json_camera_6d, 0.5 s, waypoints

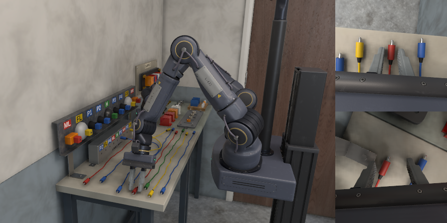R -131 87 1669, -13 76 63, 97 -5 25, 57. L -115 273 1029, -13 98 -13, -96 -10 24, 24. Base. Camera 571, 3 -96 -28
{"right": {"position": [-0.131, 0.087, 1.669], "rotation": [-0.224, -0.644, 0.732, 0.966, -0.048, 0.253], "gripper": 0.057}, "left": {"position": [-0.115, 0.273, 1.029], "rotation": [-0.227, -0.153, -0.962, -0.965, -0.100, 0.244], "gripper": 0.024}, "base": [0.000, 0.000, 0.000]}

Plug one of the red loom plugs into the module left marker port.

{"right": {"position": [-0.131, 0.089, 1.669], "rotation": [-0.222, -0.646, 0.731, 0.966, -0.043, 0.255], "gripper": 0.017}, "left": {"position": [-0.116, 0.275, 1.029], "rotation": [-0.227, -0.153, -0.962, -0.965, -0.101, 0.244], "gripper": 0.000}, "base": [0.000, 0.000, 0.000]}
